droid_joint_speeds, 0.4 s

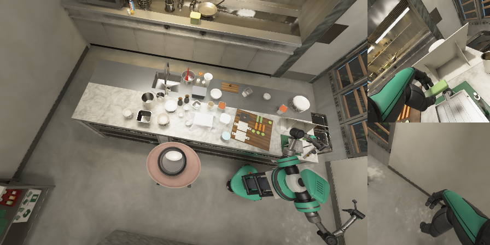R joints 55 73 -31 117 60 -95 53, 463 -361 273, -1 0 -100, 92 -39 -1, 43, tips 15 18 124, 24 76 125, 6 76 125, -10 41 66, -21 39 60. L joints -19 128 22 120 76 -90 115, 435 390 273, 7 18 -98, -35 -92 -19, 21, tips 16 -28 124, 24 -64 126, 6 -64 125, -10 -43 56, -22 -41 51. Torso joints 371. Base. Camera -1152 228 1925, 12 35 -93, 98 -20 5

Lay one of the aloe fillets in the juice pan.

[0.01, -0.03, -0.01, -0.03, -0.02, 0.00, -0.01, 0.55, 0.000, 0.000, 0.000, 0.000, 0.000, 0.000, 0.000, 0.000, 0.000, 0.000, 0.000, 0.000, 0.000, 0.000, 0.000, -0.09, -0.01, -0.04, 0.04, -0.08, 0.06, 0.11, 0.94, 0.000, 0.000, 0.000, 0.000, 0.000, 0.000, 0.000, 0.000, 0.000, 0.000, 0.000, 0.000, 0.000, 0.000, 0.000, 0.000, 0.001, 0.000, 0.000]
